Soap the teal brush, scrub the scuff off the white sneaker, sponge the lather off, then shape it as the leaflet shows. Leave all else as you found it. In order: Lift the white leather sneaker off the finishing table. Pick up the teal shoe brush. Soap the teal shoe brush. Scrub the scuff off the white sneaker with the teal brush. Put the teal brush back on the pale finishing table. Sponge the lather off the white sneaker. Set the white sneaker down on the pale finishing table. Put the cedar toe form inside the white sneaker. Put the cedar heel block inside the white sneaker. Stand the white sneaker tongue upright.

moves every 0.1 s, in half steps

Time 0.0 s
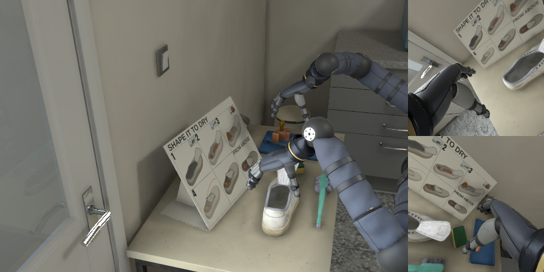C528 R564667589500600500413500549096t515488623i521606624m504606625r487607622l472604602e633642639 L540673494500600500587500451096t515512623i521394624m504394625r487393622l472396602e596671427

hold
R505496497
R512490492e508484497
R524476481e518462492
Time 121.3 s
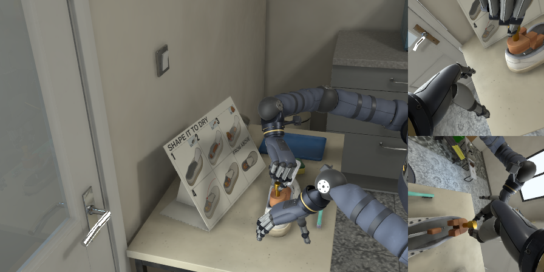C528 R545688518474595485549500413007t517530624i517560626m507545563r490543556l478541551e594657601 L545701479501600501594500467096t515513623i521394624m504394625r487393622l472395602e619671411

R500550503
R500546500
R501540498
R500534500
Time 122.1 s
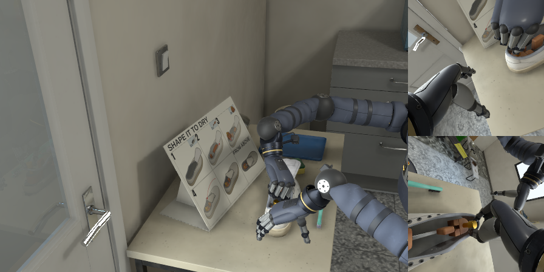C528 R545704518474595485549499413007t517530624i516560626m507545563r490543556l478541551e593666604 L545701479501600501594500467096t515513623i521394624m504394625r487393622l472395602e619671411

Rt500499500i500501500
Rt500498500i501502500
Rt500497500i500503500
Rt500496500i500504500
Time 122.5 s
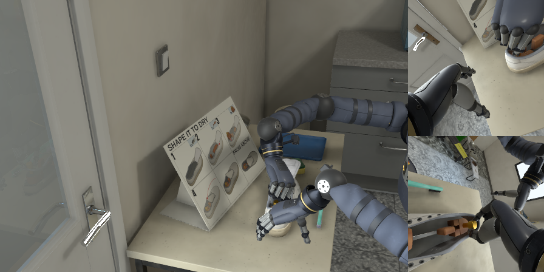C528 R545704518474595485549499413011t517527624i516563626m507545563r490543556l478541551e593666604 L545701479501600501594500467096t515513623i521394624m504394625r487393622l472395602e619671411

Rt499496500i499507499m500500502r500498503l501499504
Rt499499500i499505499m500499507r500498507l500499503
Rt499501500m500499509r500499505l501498506
R500500500t499502500r500500503l500499503
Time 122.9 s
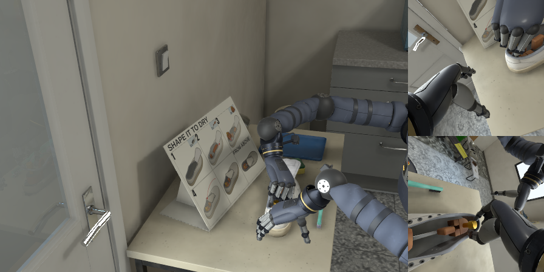C528 R545704518474595485549499413015t516525624i516567625m507543569r490541561l478540555e593666604 L545701479501600501594500467096t515513623i521394624m504394625r487393622l472395602e619671411

Rt499501500m500500502r500500502l500500503
Ri499502501m499500502r500500502l500500502
Rm499500502r500500502
Rr500500502
Rl501500501
Ri499503500r500500502l501500501
Rr500499501
Rl500500501
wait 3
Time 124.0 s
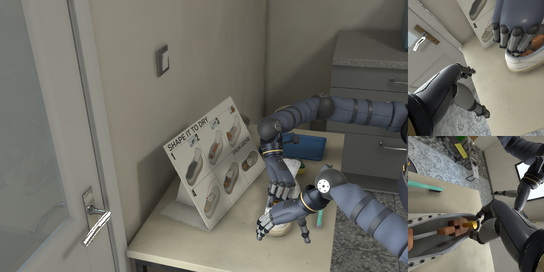C528 R545704518474595485549499413014t515526624i515567625m506543574r490540566l478539560e593666604 L545701479501600501594500467096t515513623i521394624m504394625r487393622l472395602e619671411

Ri499504501
hold
Ri498504501
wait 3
R503488500i499504500
R507476501t500497500i499508500
R510462506t500491500i500513499
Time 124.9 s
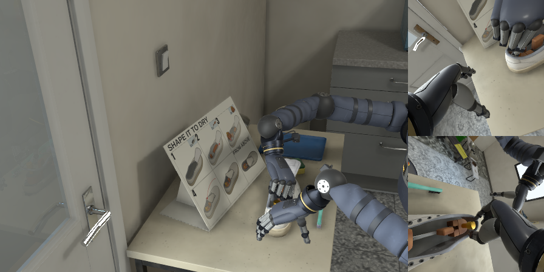C528 R546701518474595485549499413017t515525624i514571626m506543574r490540566l478539560e593665604 L545701479501600501594500467096t515513623i521394624m504394625r487393622l472395602e619671411

R512456511498502499500i501507500
R511462512497506497500i501502500
R508474518494512495500
R511478536491520492500e512490559
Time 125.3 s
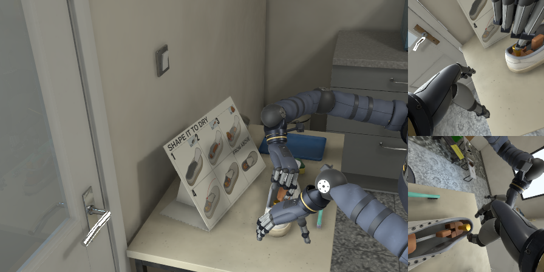C528 R548693521476596484545496411028t515517624i515578626m506543574r490540566l478539560e594662609 L545701479501600501594500467096t515513623i521394624m504394625r487393622l472395602e619671411

R517478560489526488500e520490584
R522476581488528487500e531498604
R525478593486530485500e540504612
R525482599486530485500e550502610
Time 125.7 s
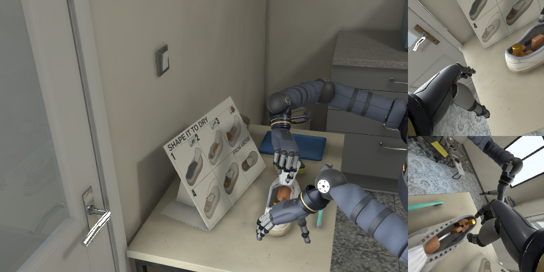C528 R553688537480596480525485404028t515517624i515577626m506543574r490540566l478539560e601660630 L545701479501600501594500467096t515513623i521394624m504394625r487393622l472395602e619671411

R526484600486530485500
R528486602488530484500
R527490603488530484500
R527492603489530485500e577510586
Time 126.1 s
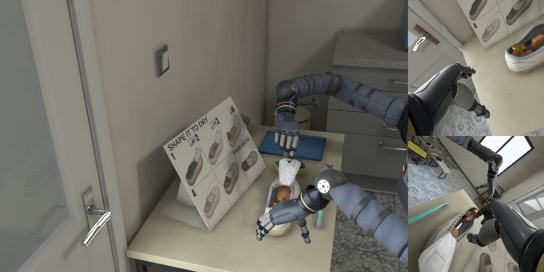C528 R559685559485595474500473404028t515517624i515577626m506543574r490540566l478539560e615663652 L545701479501600502594500467096t515513623i521394624m504394625r487393622l472395602e619671411

R528494602489530485500e583504578
R527494593489528485500
R525496583491526486500
R518498561495518490500
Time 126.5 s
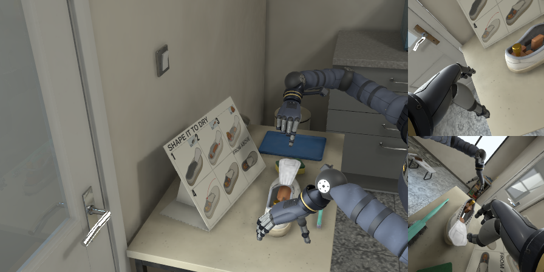C528 R565684579489594468476467409028t515517624i515577626m506543574r490540566l478539560e632665666 L545701479501600501594500467096t515513623i521394624m504394625r487393622l472395602e619671411

R511498536497510495500
R505498515
hold
hold
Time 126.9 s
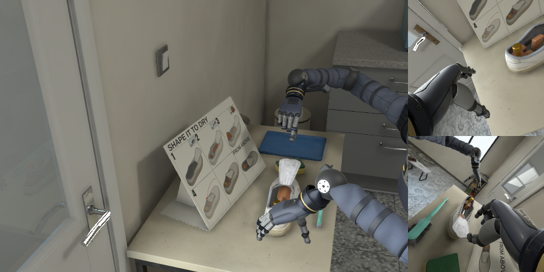C528 R567684584489594467471466411028t515517624i515577626m506543574r490540566l478539560e636667669 L545701479501600501594500467096t515513623i521394624m504394625r487393622l472395602e619671411

hold
R500500500500502500500
hold
R500500500500500500500
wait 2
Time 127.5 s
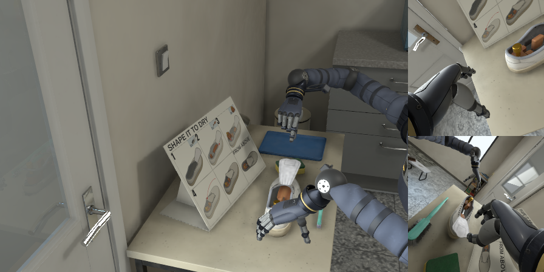C528 R567684584489594468471466411028t515517624i515577626m506543574r490540566l478539560e636666669 L545701479501600501594500467096t515513623i521394624m504394625r487393622l472395602e619671411

hold
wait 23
R500510500499500502500
R500524503497500500500
R502534504494500500500
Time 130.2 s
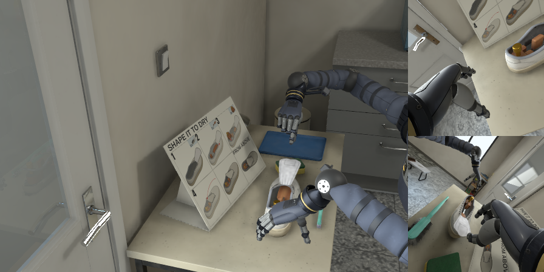C528 R567687584489593466471464411028t515517624i515577626m506543574r490540566l478539560e637668669 L545701479501600501594500467096t515513623i521394624m504394625r487393622l472395602e619671411

R502540507493500502500e512518508
R503542505495500503500
R502542504495500503500
R500544503494500500500
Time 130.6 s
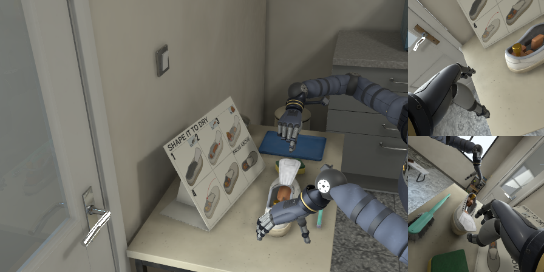C528 R567696585487592462472460413028t515517624i515577626m506543574r490540566l478539560e640673671 L545701479501600501594500467096t515513623i521394624m504394625r487393622l472395602e619671411

R498542499494500500500
R496538486
R493530475499500502500
R489514467
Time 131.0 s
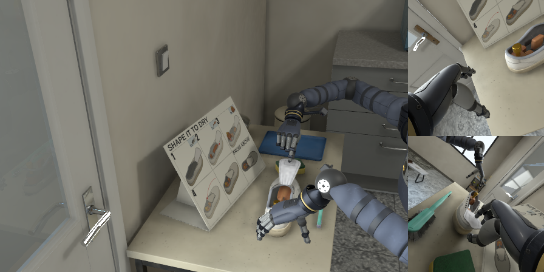C528 R566703582487591460472458414028t515517624i515577626m506543574r490540566l478539560e639677671 L545701479501600501594500467096t515513623i521394624m504394625r487393622l472395602e619671411

R488498463
R489478467e473480485
R491462471e478470486
R492452469503500500500
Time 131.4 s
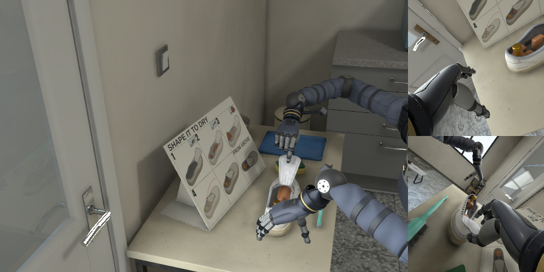C528 R563698574487591460472458414029t515516624i515577626m506543574r490540566l478539560e633674668 L545701479501600501594500467096t515513623i521394624m504394625r487393622l472395602e619671411

R491452465504500498500
R487454460507500498500
R486458456511500496500
R484466451517500496500
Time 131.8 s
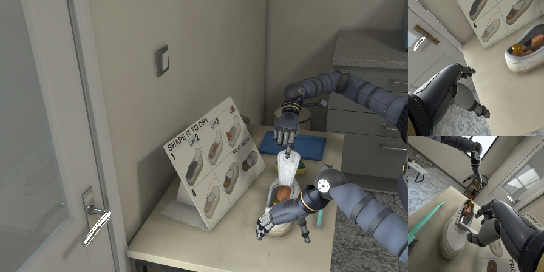C528 R560689565489594466471465411029t515516624i515577626m506543574r490540566l478539560e625666662 L545701479500600501594500467096t515513623i521394624m504394625r487393622l472395602e619671411

R484472446518502495500
R483482443521500494500e455442439
R482488442522500493500e454444431
R480496440522500493500e455450424
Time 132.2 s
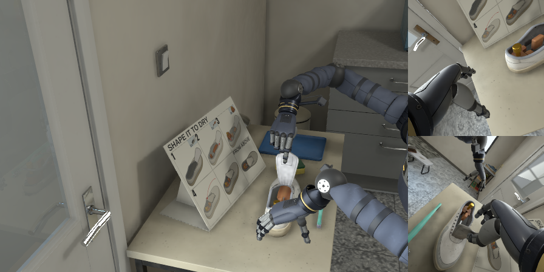C528 R557686555494598480470479407029t515516624i515577626m506543574r490540566l478539560e615654649 L545701479500600501594500467096t515513623i521394624m504394625r487393622l472395602e619671411

R482504439524500494500
R482510442524500494500
R482518442521500494500
R482522444514500496500
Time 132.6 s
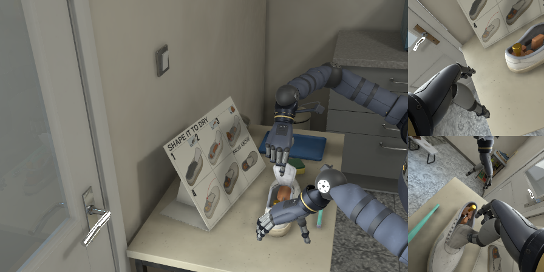C528 R553689541500600498469498405029t515516624i515577626m506543574r490540566l478539560e606647631 L545701479501600501594500467096t515513623i521394624m504394625r487393622l472395602e619671411

R484526449507502498500
R487532454e480504456
R487536460e483506461
R491532468e487512473
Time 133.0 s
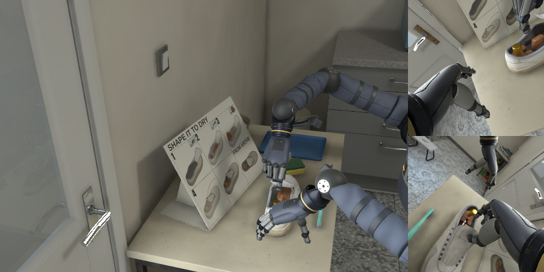C528 R550695533500600500469500405029t515516624i515577626m506543574r490540566l478539560e601648620 L545701479500600501594500467096t515513623i521394624m504394625r487393622l472395602e619671411

R493524478
R496510489
R500502497
hold
hold
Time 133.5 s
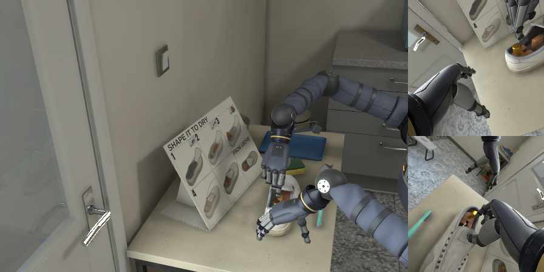C528 R549698529500600500469500405029t515516624i515577626m506543574r490540566l478539560e600650618 L545701479501600501594500467096t515513623i521394624m504394625r487393622l472395602e619671411

hold
R502490501
R502478501
R502458501
R503442500t500497500i500503500
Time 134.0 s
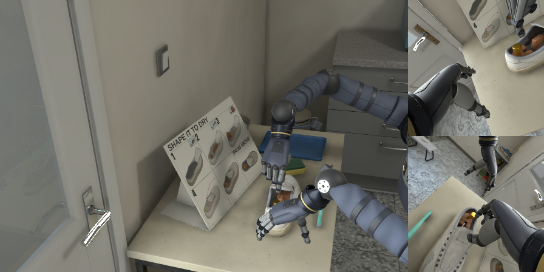C528 R549693530500600500469500405029t515516624i515577626m506543574r490540566l478539560e600648618 L545701479501600501594500467096t515513623i521394624m504394625r487393622l472395602e619671411

R508430499t500488500i500512500e512466492
R516424500t500480500i500520500e517460493
R521416503t500477499i500524498e518460495
R524414503t500481499i500517498e518462495
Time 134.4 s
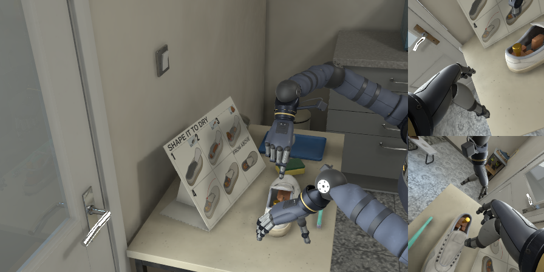C528 R552677530500600500469500405056t515498625i515597626m506543574r490540566l478539560e603640616 L545701479501600501594500467096t515513623i521394624m504394625r487393622l472395602e619671411

R521420503i500509498e518464492
R518432500e515470489
R513452501
R508472499
